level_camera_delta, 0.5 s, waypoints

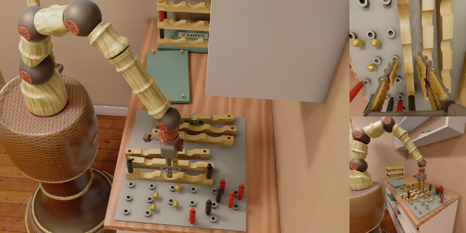R -23 1392 953, 1 100 0, 14 0 99, 42. Base. Camera 1484, 0 76 65, 100 1 0

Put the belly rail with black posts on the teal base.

R494506500499496501500 B500500500
